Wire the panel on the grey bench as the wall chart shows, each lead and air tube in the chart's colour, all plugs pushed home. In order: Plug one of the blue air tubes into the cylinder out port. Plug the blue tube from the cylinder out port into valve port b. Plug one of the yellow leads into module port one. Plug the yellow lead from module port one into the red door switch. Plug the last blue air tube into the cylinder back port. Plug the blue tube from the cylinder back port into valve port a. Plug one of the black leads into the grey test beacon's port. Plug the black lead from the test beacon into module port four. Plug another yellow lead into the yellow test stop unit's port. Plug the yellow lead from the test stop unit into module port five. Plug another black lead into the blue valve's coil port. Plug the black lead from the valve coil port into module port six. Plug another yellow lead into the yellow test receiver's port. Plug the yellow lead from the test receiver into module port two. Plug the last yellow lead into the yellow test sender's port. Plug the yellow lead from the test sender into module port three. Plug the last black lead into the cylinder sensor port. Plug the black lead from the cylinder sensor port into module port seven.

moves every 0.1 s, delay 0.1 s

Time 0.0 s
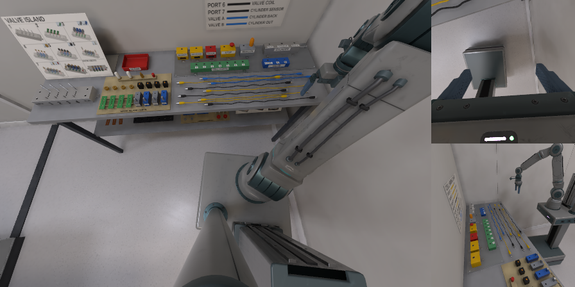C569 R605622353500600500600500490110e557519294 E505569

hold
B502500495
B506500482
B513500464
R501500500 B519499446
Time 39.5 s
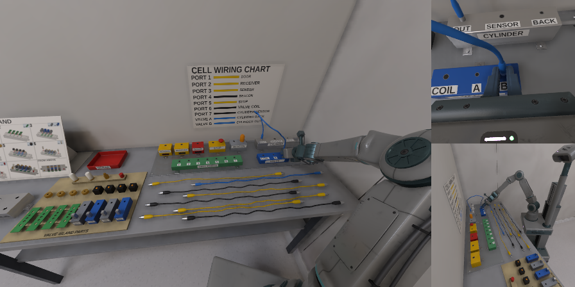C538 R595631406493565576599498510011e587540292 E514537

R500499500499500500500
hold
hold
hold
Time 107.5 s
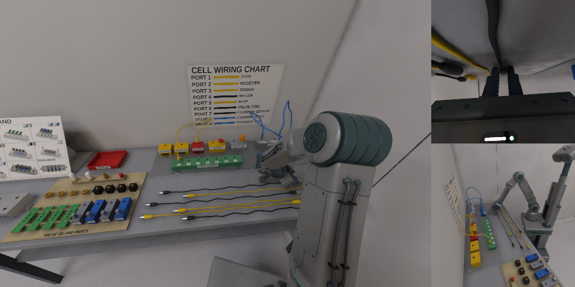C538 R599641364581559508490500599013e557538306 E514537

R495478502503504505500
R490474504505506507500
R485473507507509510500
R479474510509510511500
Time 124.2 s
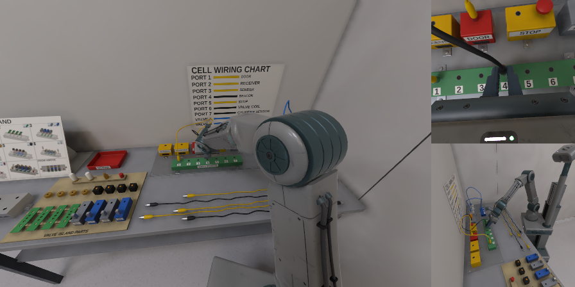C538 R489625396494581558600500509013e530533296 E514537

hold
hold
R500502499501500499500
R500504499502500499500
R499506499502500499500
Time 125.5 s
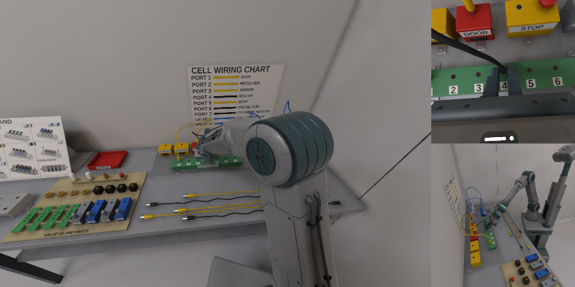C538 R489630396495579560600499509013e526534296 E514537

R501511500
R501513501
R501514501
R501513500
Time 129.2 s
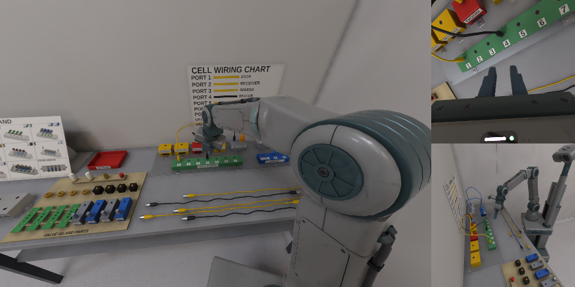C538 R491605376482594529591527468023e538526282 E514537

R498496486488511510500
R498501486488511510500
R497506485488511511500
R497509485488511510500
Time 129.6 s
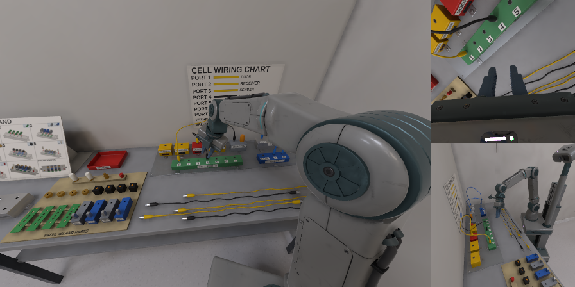C538 R490604370473595516580532449023e540526282 E514537

R497511484488511510500
R496512484488511510500
R496511484488512511500
R497511485487512511500
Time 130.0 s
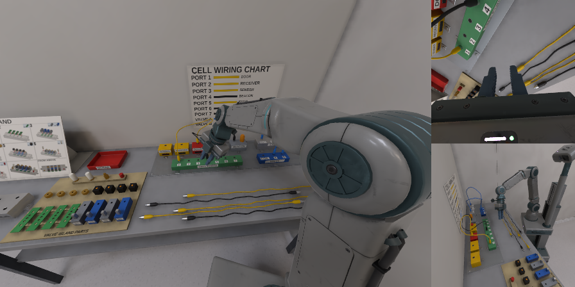C538 R489608363461592506566533432023e541526282 E514537

R497511484488511510500
R497512485488511510500
R496512485488511510500
R497513487488511510500
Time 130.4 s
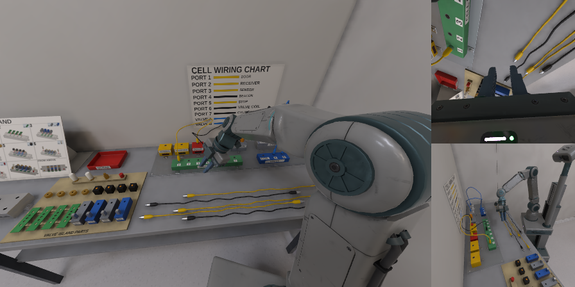C538 R487613357448585498548528417023e542526282 E514537

R497514487488511510500
R497514487488511510500
R497514487488511511500
R497514487488511511500
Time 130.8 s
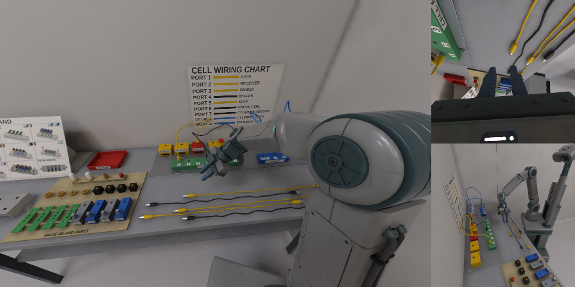C538 R486619352435576494531518407023e544527284 E514537

R497515488488511510500
R498515490489510510500
R498516493491509509500
R499516495492507507500
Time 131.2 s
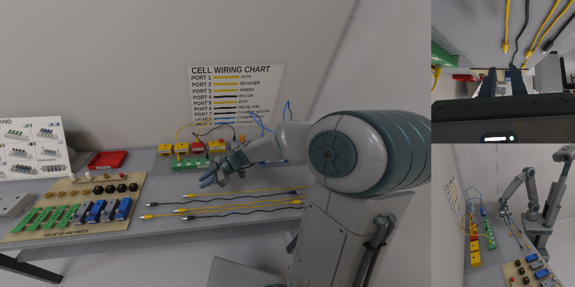C538 R485625347424564493514506401023e546528287 E514537

R499513497495505505500
R500510500497503503500
R501506500
hold
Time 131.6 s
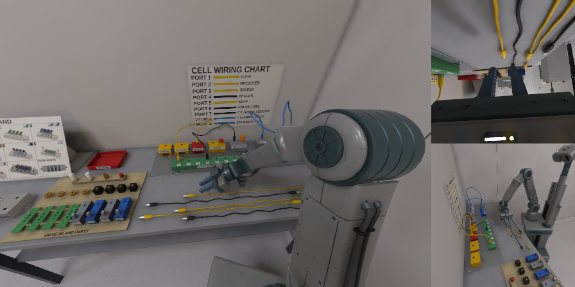C538 R484630346419559494508500400023e547530293 E514537

hold
hold
R493503499
R485506498
R475511497
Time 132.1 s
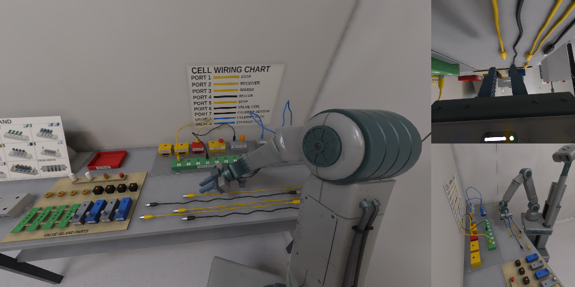C538 R483631346419559494508500400023e547530293 E514537

R471514497500499500500
R474515497
R481515498
R491514499
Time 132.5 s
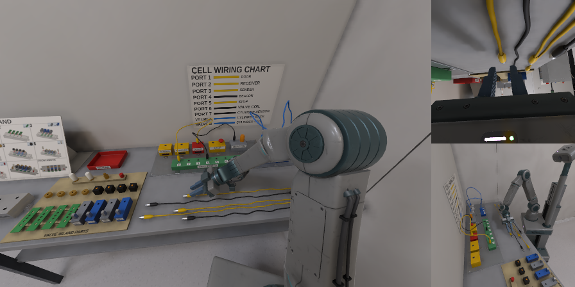C538 R473636345420559493509500400023e544533299 E514537

R497513500
R500508500
R500505500
hold
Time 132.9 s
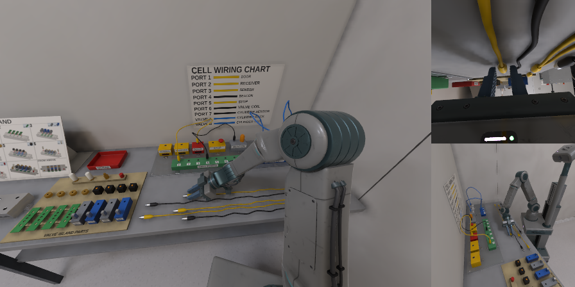C538 R470641345419559493509500400023e544535304 E514537

hold
hold
R500500500500500500477
hold
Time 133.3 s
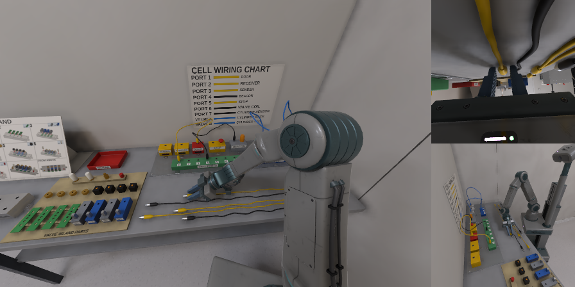C538 R470642345419559493509500400023e544536304 E514537

hold
hold
R500499500
R500495500500499500500
R501489500501498499500
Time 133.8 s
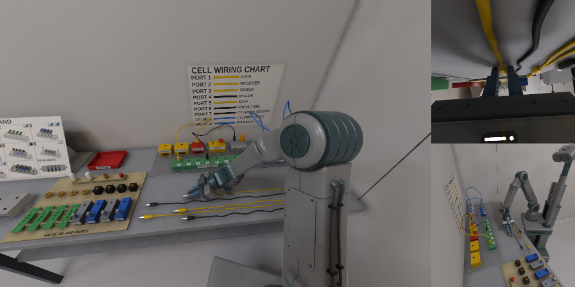C538 R470641345419559493509500400013e544536304 E514537

R502482502503497497500
R503477504506495495500
R505474508508492493500
R508473513510490491500
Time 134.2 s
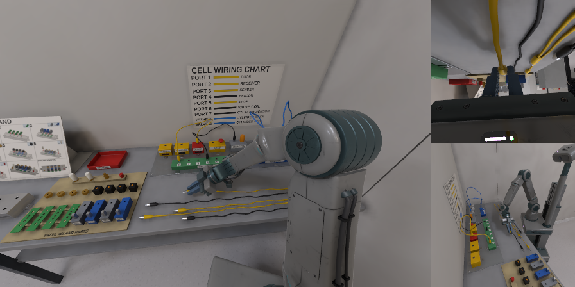C538 R471634346423563492515505401013e543532298 E514537

R510474517511490490500
R511475519512489490500
R512476520512489490500
R513477521512489490500
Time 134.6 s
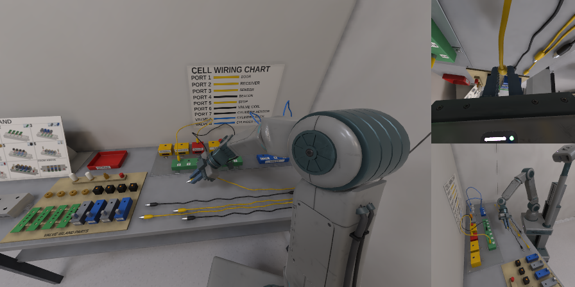C538 R476623353434575492531518407013e542529291 E514537

R513477521513489490500
R513477522513488490500
R513478522512488490500
R513479523512489490500
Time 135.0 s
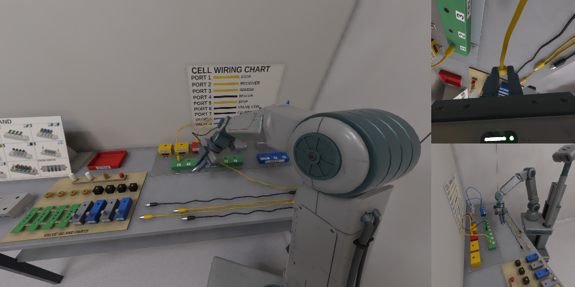C538 R481614362446584497549528417013e541528288 E514537

R513479523512489490500
R514479523512489489500
R514479524513489489500
R513480524513489490500
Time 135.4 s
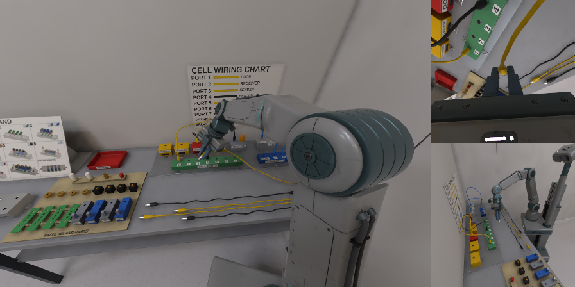C538 R487605371459591504566532432013e540528289 E514537

R513481524513488490500
R512484525512488490500
R510489527512489490500
R509494530512489490500
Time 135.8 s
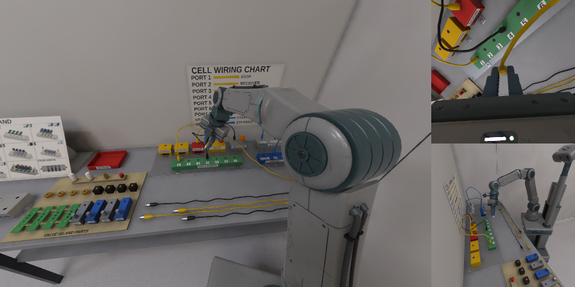C538 R492598382471595515580532450013e539529291 E514537

R508498532513489490500
R507501533513489490500
R507502533512489489500
R506503533512489489500
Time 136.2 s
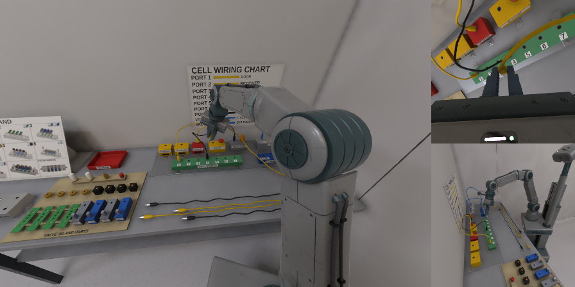C538 R495597395481594527591527469013e537532296 E514537

R506504533513489490500
R506505532513489490500
R504509530513489490500
R501513527512489490500
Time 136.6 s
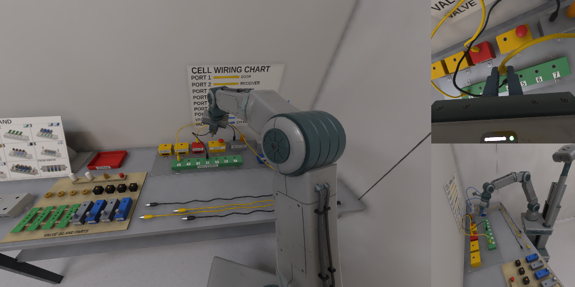C538 R497599408490591541598517488013e535535302 E514537

R500518525512489491500
R500523524511490491500
R499528524510492493500
R497530523508494495500
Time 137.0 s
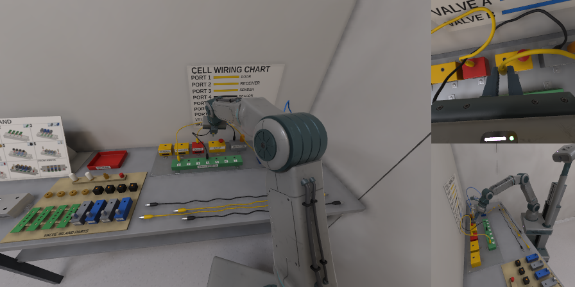C538 R497607419494584554600504505013e533538306 E514537

R498529520
R499526516502499499500
R499519510
R499511505
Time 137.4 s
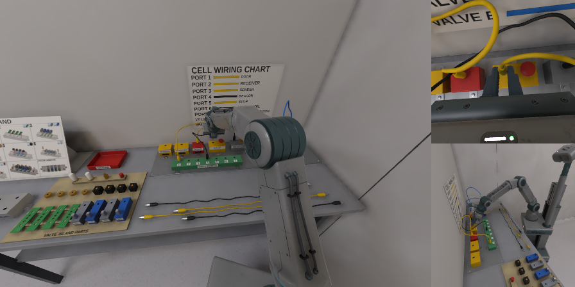C538 R497619427494581558600500509013e530543313 E514537

R500504501
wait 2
R500500500
hold
R500502499
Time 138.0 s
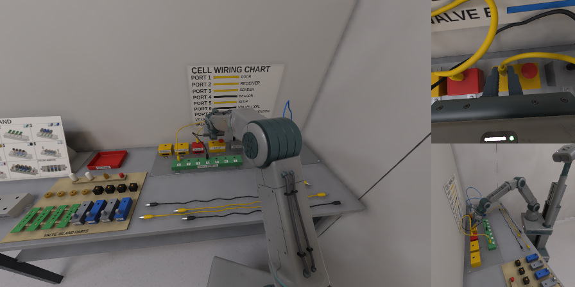C538 R496621427494581559600500509013e529545315 E514537

R501504499
R501506499
R500507499
R500507499
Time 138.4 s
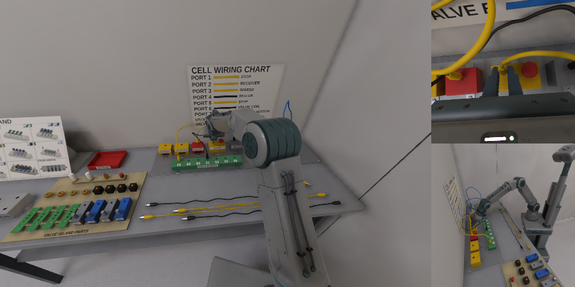C538 R497623427494581559600500509013e529545315 E514537

R500506500
R501505500
R500506500
R500507500
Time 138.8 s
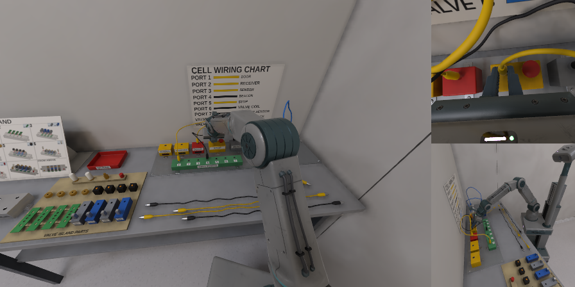C538 R497625427494581559600500509013e529545315 E514537

R500508500
R500509500
R500511500
R500513500
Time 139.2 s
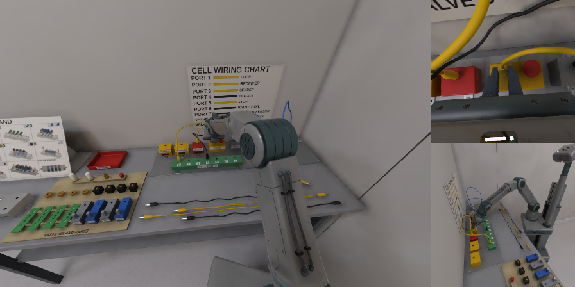C538 R496626427494580560600500509013e528546316 E514537

R500514500
R500515500
R500515500
R500517500
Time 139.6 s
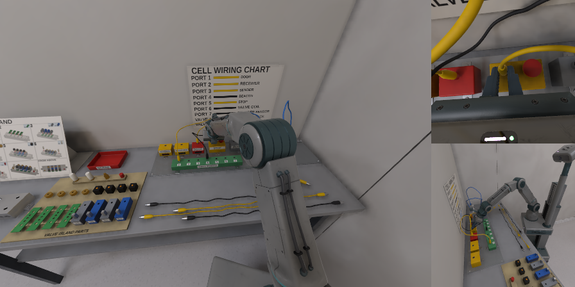C537 R496627428494580560600500509013e528546317 E514537

R500520500
R500502501498500500500
hold
hold
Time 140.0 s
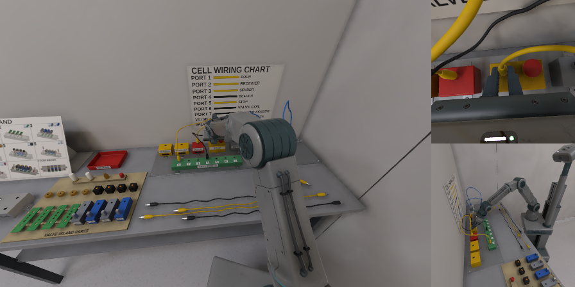C538 R497627427494580560600500509013e528546315 E514537

hold
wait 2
R500500499499500500500
R500499499
hold
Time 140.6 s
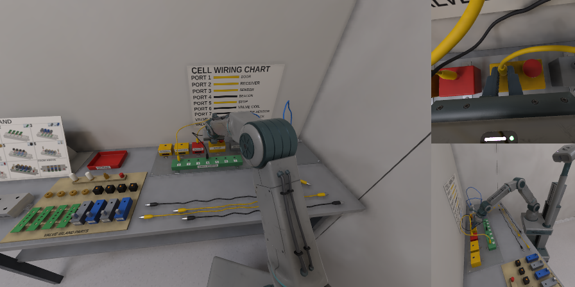C538 R497627427494580559600501509013e528546316 E514537

hold
R500499499499500500510
R500499499499500500509
hold
hold
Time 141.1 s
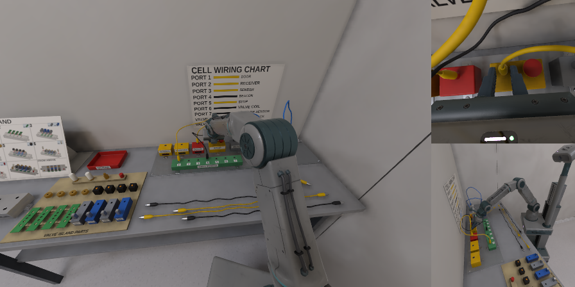C538 R496627427494581559600501509022e528546316 E514537

R501497499
R501493495
R502485489
R502476482499499499500
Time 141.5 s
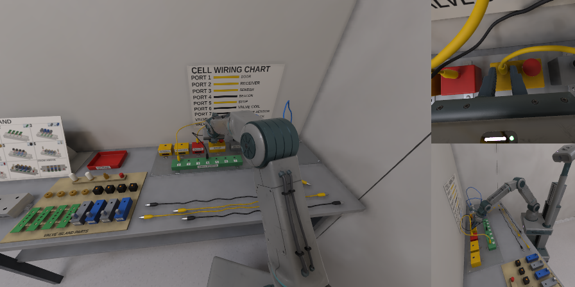C538 R497625426494581558600501509022e529545315 E514537

R503466476497498498500
R503460471494497497500
R503456469491496495500
R503455468488495494500
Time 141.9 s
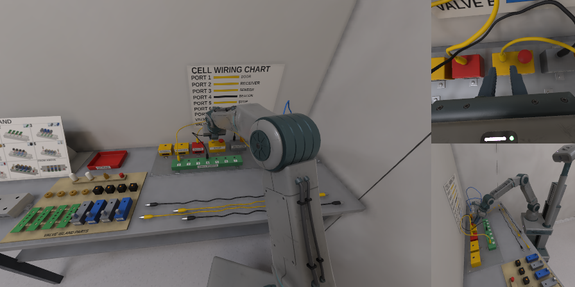C538 R498613417495583555599498511022e532538306 E514537

R504455470486494492500
R504456472485493492500
R508461473484493491500
R516468473484493491500
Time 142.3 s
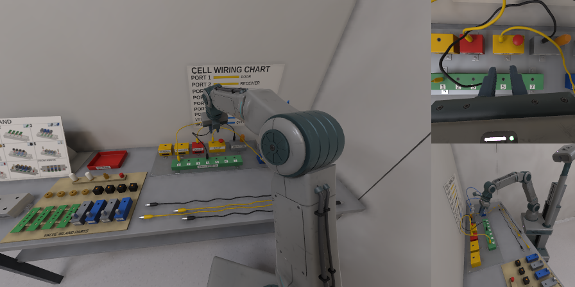C538 R499595405500592539597491521022e534534301 E514537

R525479471485493491500
R533490468485493492500
R539500468484493492500
R543507471484493491500
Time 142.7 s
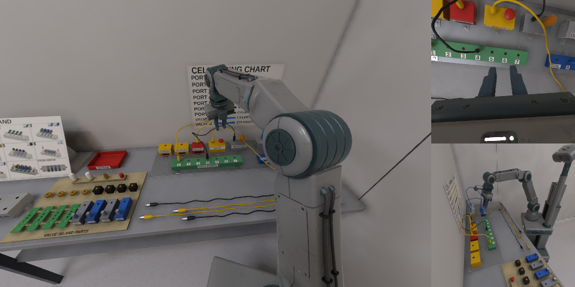C538 R508585393508598520593485533022e536533299 E514537

R545513476485493491500
R546518481485493491500
R547523487485494492500
R547527491484494491500
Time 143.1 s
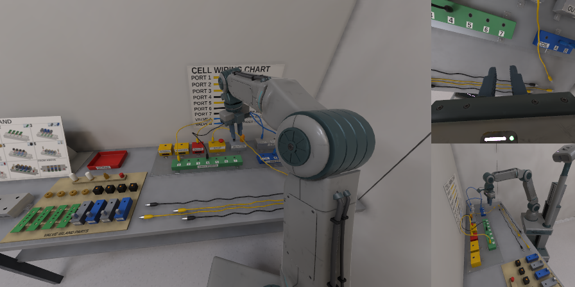C538 R526589382519598500588483545022e540532298 E514537

R548527492485493491500
R548527492485493491500
R548527492485493492500
R548527493485493492500
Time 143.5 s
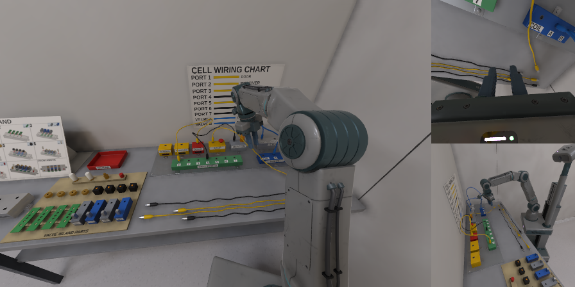C538 R546600379531593482581484557022e543535303 E514537

R547526493486493491500
R548525492486493491500
R549523492485493491500
R550522492485493492500
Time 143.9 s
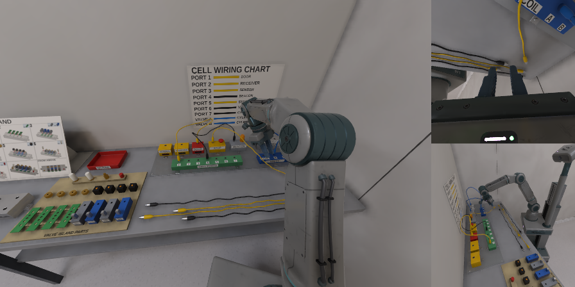C538 R565611375544583467573488568022e547539310 E514537

R549521493486493492500
R548521492486493492500
R543522493487494492500
R534523495489495493500
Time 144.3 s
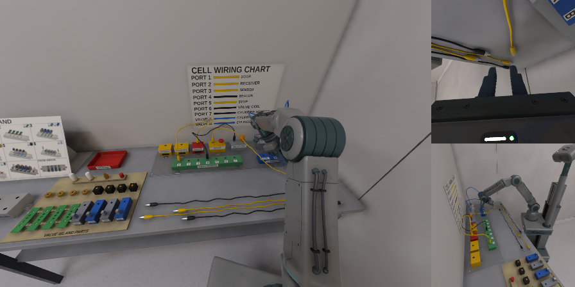C538 R586620372557570456565495576022e551545317 E514537

R522520497492496494500
R512515498495497496500
R505510499
hold
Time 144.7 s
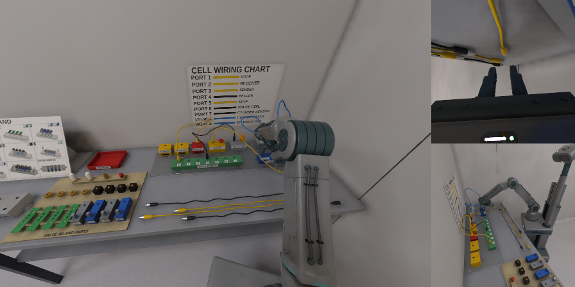C538 R596628370565559451560500580022e553550323 E514537

hold
hold
hold
hold
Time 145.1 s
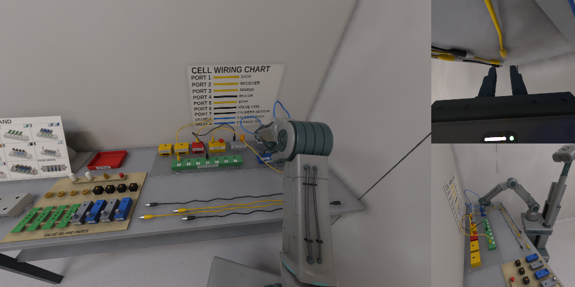C538 R597630370565558452559500580022e553551323 E514537

hold
hold
hold
hold
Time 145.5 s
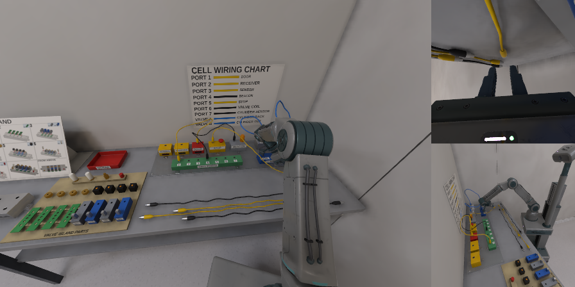C538 R596630370565559452559500580022e553551323 E514537

hold
hold
R506504496500499500500
R513507491500498500500
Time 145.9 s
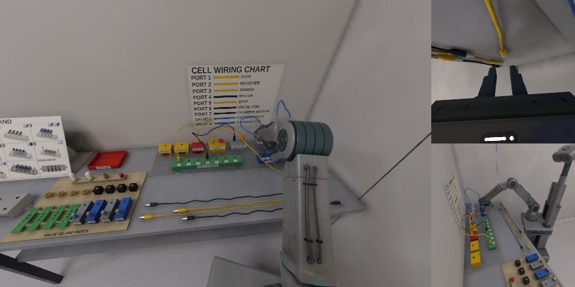C538 R597630370565559452559500580022e553551323 E514537

R521512485500497500500
R525514483500496500500
R523517484500497500500
R518517488500498500500
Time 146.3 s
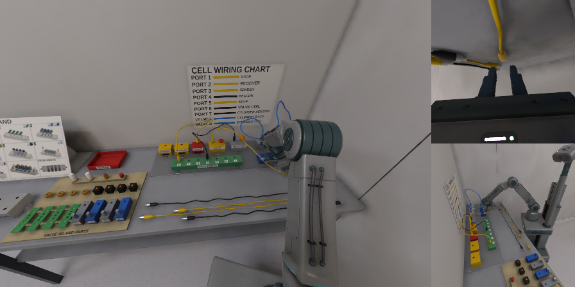C538 R605635364567558455556500583022e556549321 E514537

R509515494
R504513498500499500500
R500509500
R500506500
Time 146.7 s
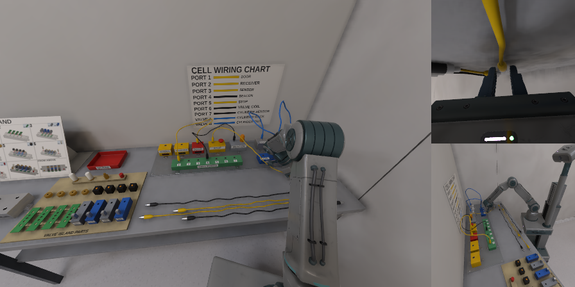C538 R609641362568558456554500584022e557550321 E514537

hold
R500501500
hold
hold
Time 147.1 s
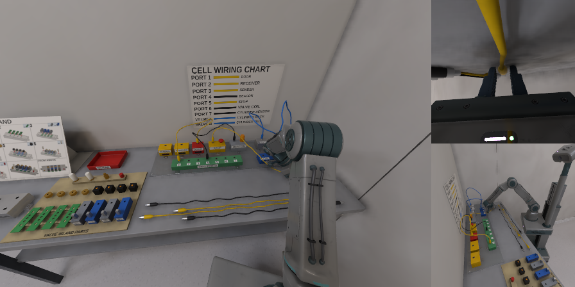C538 R609642362568558456554500584022e558550322 E514537

hold
hold
hold
hold
